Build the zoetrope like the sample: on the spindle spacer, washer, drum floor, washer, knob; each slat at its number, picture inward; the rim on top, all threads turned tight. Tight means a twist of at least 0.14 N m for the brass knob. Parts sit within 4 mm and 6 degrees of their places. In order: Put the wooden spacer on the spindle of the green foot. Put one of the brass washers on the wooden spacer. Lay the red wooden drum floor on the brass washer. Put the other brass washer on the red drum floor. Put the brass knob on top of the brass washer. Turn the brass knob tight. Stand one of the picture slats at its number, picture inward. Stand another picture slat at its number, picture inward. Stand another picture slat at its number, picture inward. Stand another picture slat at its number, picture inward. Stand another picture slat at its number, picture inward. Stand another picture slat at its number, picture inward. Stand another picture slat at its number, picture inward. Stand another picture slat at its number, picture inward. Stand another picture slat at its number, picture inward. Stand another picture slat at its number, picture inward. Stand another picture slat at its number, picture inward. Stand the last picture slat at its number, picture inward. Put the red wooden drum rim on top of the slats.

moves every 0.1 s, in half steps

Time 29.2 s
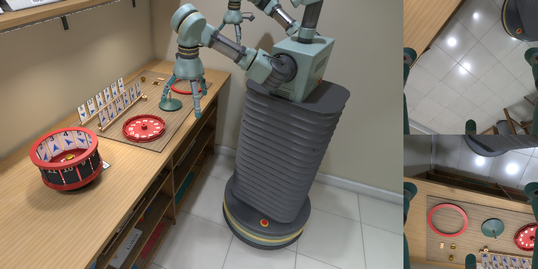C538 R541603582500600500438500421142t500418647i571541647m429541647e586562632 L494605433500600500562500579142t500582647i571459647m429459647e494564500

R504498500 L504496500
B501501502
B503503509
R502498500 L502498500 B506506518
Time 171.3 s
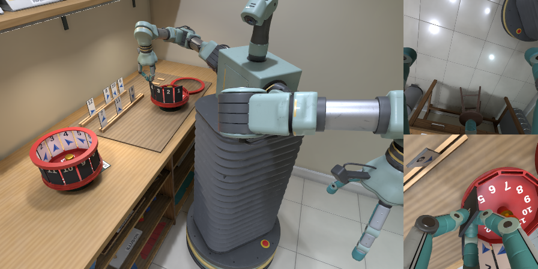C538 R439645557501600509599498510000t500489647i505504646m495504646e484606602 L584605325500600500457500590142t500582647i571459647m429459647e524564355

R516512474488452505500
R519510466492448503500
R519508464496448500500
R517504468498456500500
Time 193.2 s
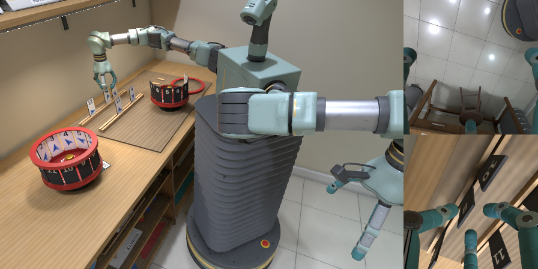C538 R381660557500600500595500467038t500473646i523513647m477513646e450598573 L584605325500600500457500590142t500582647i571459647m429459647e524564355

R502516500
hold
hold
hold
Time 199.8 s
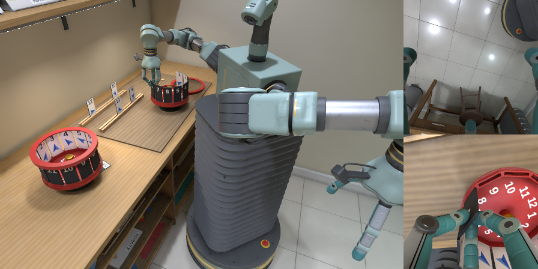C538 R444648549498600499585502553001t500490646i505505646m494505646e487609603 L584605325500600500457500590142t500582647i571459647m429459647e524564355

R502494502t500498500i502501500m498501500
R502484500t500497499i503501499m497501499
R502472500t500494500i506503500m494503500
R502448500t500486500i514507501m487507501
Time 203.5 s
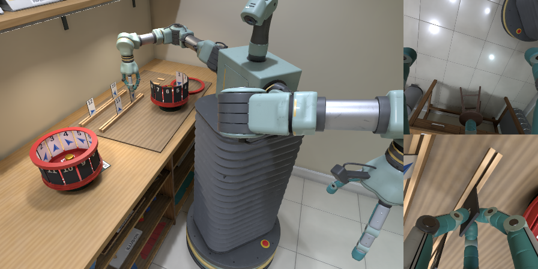C538 R413661562500600500594500467008t500488647i511507646m490506647e475601597 L584605325500600500457500590142t500582647i571459647m429459647e524564355

R504420500t500513494i488492494m509494494
R510404499502498500500t500518491i482489489m515490489
R522400498504492498500t500519490i483488488m516488488
R548420494507482493500t500518490i486487490
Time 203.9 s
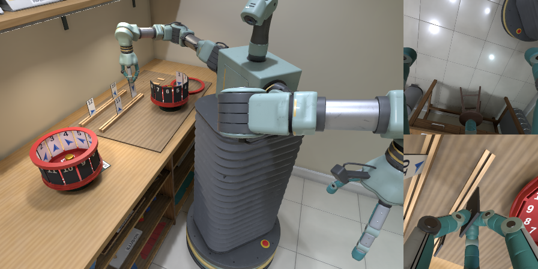C538 R414649562500600500595500468001t500492647i505506645m493506645e475599597 L584605325500600500457500590142t500582647i571459647m429459647e524564355

R573444487511470489500t500517490i487487490
R593470485515462485500m514487489
R597484485514460483500
R583492488511466485500i488486489
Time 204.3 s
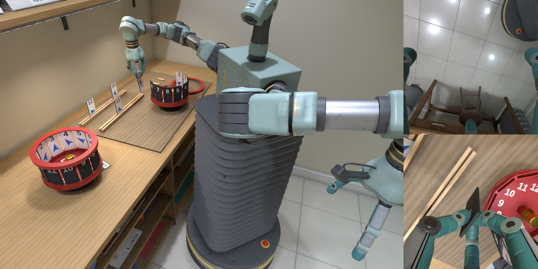C538 R426642560506600508599495485001t500492647i505506645m493506645e477600598 L584605325500600500457500590142t500582647i571459647m429459647e524564355

R561496490507474489500
R538498494
R520498498504492496500i488485489m513486489
hold
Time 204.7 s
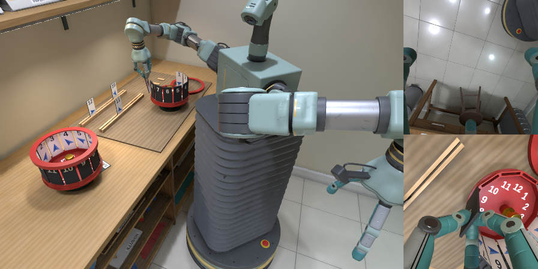C538 R434642559509599512600491496001t500492647i505506645m494506645e478601599 L584605325500600500457500590142t500582647i571459647m429459647e524564355

hold
R504498500500500498500
Ri489485490m512486490
hold
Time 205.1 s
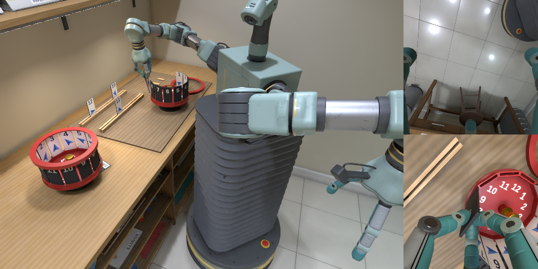C538 R434642559510599512599490497001t500491647i505506645m493505645e478600599 L584605325500600500457500590142t500582647i571459647m429459647e524564355

R504496500498500502500
R508496499497496510500
R514498499496494518500
R520500500496494516500i490484490m511486490
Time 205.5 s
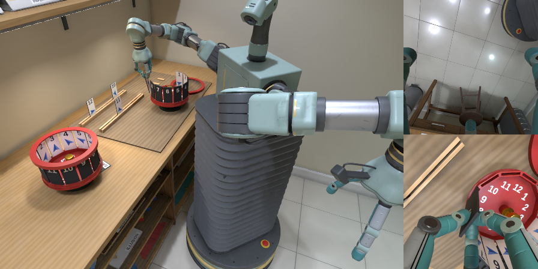C538 R434642559508599511600493498001t500491647i505505645m493505645e480602600 L584605325500600500457500590142t500582647i571459647m429459647e524564355

R522502500
R520504500
R516506499
R512508499
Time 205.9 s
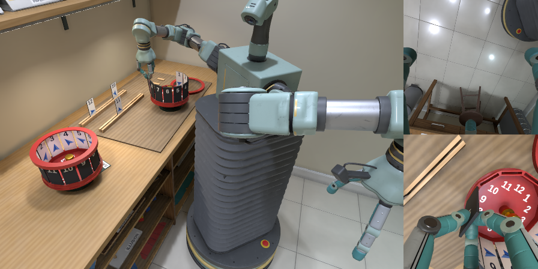C538 R437643559502600510600498500001t500491647i505505645m493505645e483604602 L584605325500600500457500590142t500582647i571459647m429459647e524564355

R510508499500498500500i491484491m510486491
R510504497498494500500
R510502497496490502500
R510502497492488505500
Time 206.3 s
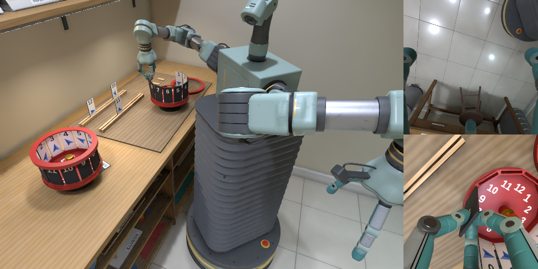C538 R438644559501600510600499501001t500491647i505505645m493505645e484605602 L584605325500600500457500590142t500582647i571459647m429459647e524564355

R508504497488484505500
R510506497484480505500t499519489i492484491m509486491
R510510495482474506500
R513512485484464505500
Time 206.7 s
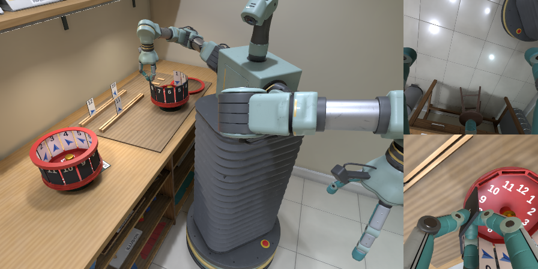C538 R440645558498600502599502512001t500491647i505505645m493505645e488608604 L584605325500600500457500590142t500582647i571459647m429459647e524564355

R516514474488454505500
R517516468492450503500t499519489i493483491m508486492
R517516466496450500500
R515506468498456500500
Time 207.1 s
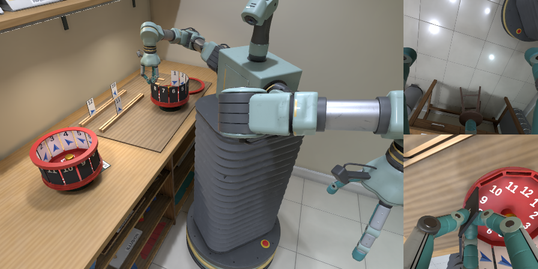C538 R442647553496600496593505536000t500490647i505504645m493504645e490609605 L584605325500600500457500590142t500582647i571459647m429459647e524564355

R514500475498464502500
R510498483498476502500
R507496491
Rt499520488i494484492m507486493
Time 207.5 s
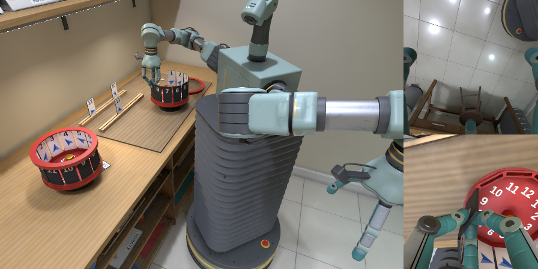C538 R443648550496600495586506550001t500490647i505504645m493504645e489608604 L584605325500600500457500590142t500582647i571459647m429459647e524564355

hold
R502498500500500500500
hold
hold
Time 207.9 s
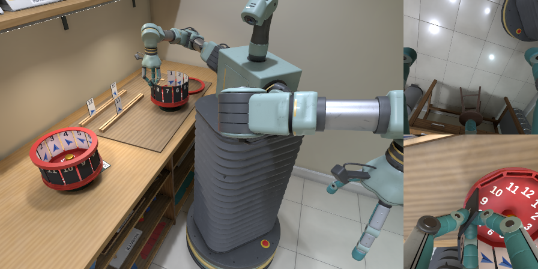C538 R443648550496600495586506551001t500490647i506504645m493504645e489608604 L584605325500600500457500590142t500582647i571459647m429459647e524564355

hold
Rt499521487
Rt499520488i493487492m508489493
Rt500510495i496494497m504494497
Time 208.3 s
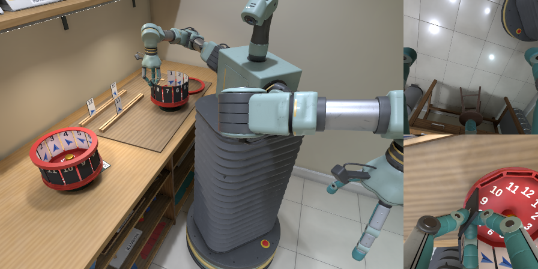C538 R443648550496600495586506551001t500490647i506504645m493504645e489608604 L584605325500600500457500590142t500582647i571459647m429459647e524564355

Rt500499500i501500500m499500500
Rt500498500i502501500m498501500
R502496502t500498500i503501500m497501500
R502488502t500497500i503502500m497502500
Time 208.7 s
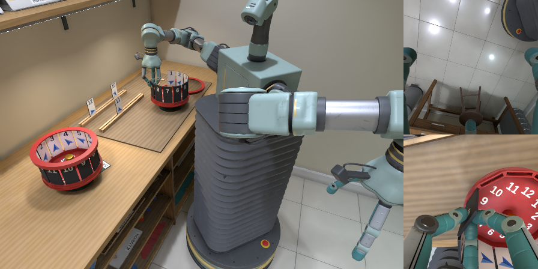C538 R443648550496600495586506551006t500487648i507506645m491505645e489608604 L584605325500600500457500590142t500582647i571459647m429459647e524564355

R502478500t500492499i509504501m492504501
R502458500t500485499i515508501m486508501
R500436500t500488499
R488424505502504500500i508504501
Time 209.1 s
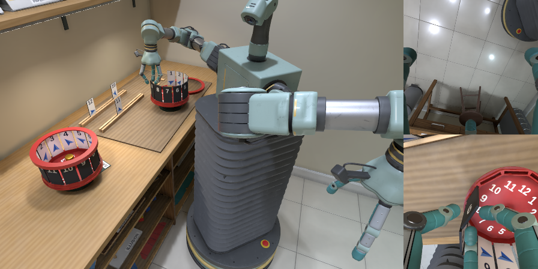C538 R443643550496600495586506551033t500474647i520512646m480512646e488607604 L584605325500600500457500590142t500582647i571459647m429459647e524564355

R471426511502512498500t500499500i504502501
R442442522502522498500
R413464534500532496500
R384480545502542496500
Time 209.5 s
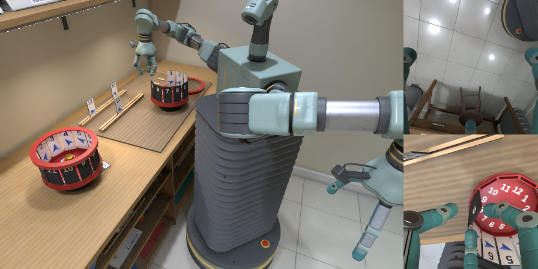C538 R435633552497600495590505543038t500473647i523514647m477514646e483602601 L584605325500600500457500590142t500582647i571459647m429459647e524564355

R364492553502550496500
R355500558504554498500e433454452
R351508560504558498500e429454446
R355526560504560500500
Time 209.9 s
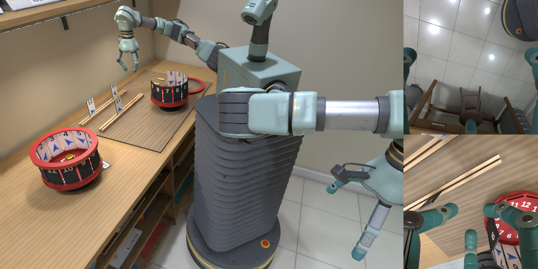C538 R413633561499600497599501516039t500473647i523514647m477514646e473596595 L584605325500600500457500590142t500582647i571459647m429459647e524564355

R363550557504562500500
R380582549506562499500
R401608539506560499500
R427618531504550500500
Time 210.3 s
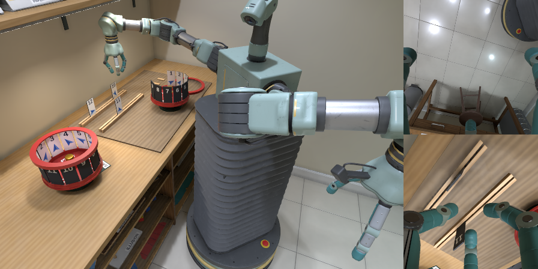C538 R393644569500600499599499483039t500473647i523514647m477514646e461594585 L584605325500600500457500590142t500582647i571459647m429459647e524564355

R452616521504538502500
R473596513502524502500
R489570507
R496542502
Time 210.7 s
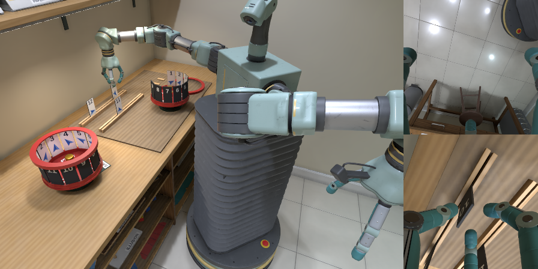C538 R387660572501600501594499467039t500473647i523514647m477514646e457599581 L584605326500600500457500590142t500582647i571459647m429459647e524564355

hold
hold
hold
hold
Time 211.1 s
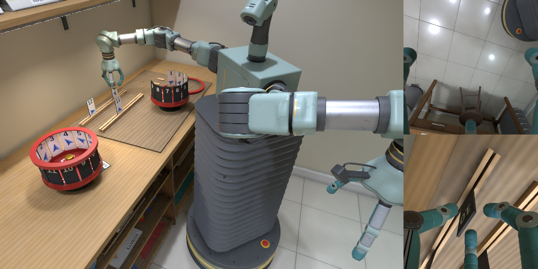C538 R386663572500600500594500466039t500473647i523514647m477514646e456600581 L584605325500600500457500590142t500582647i571459647m429459647e524564355

Rt500502500i499499500
R502498498t500506500i496497500m504498500
R498500496
Rt500506500i495497500m504498500
Rt500506500i495497500m504497500
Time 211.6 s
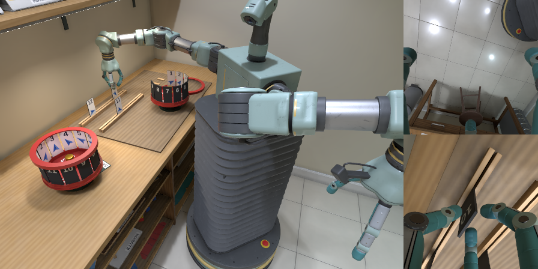C538 R386663572500600501594500467029t500479647i520511647m480512646e456601580 L584605326500600500457500590142t500582647i571459647m429459647e524564355

R502496500498500502500t500506500i495497500m504497500
Rt500506500i495497500m504497500
Rt500506500i495497500m504498500
R502496500500500500500t500506500i495497500m504498500
